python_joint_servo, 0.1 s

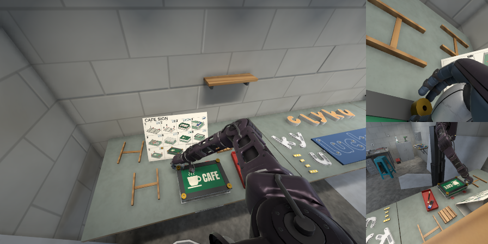R joints 69 43 -127 77 -9 2 87, 476 -192 898, 0 0 -100, 67 75 0, 27, tips 13 19 105, 20 59 105, 5 59 106, -8 34 55, -19 33 49. Torso joints 877. Base. Head -28 42. Camera 125 -42 1605, 66 -34 -67, -47 -89 0
arm.servo_j([1.210, 0.754, -2.224, 1.352, -0.160, 0.042, 1.521])
arm.gripper.move(0.027)
arm.move_thumb(0.013, 0.019, 0.105)
arm.move_index(0.020, 0.059, 0.105)
arm.move_middle(0.005, 0.059, 0.106)
arm.move_ring(-0.008, 0.034, 0.055)
arm.move_little(-0.019, 0.033, 0.049)
torso.move(0.877)
base.move(0.000, 0.000, 0.000)
head.move(-0.484, 0.732)

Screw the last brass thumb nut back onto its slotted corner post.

arm.servo_j([1.163, 0.674, -2.139, 1.067, -0.347, 0.541, 1.309])
arm.gripper.move(0.025)
arm.move_thumb(0.013, 0.020, 0.105)
arm.move_index(0.020, 0.056, 0.105)
arm.move_middle(0.005, 0.056, 0.106)
arm.move_ring(-0.009, 0.034, 0.055)
arm.move_little(-0.018, 0.034, 0.049)
torso.move(0.878)
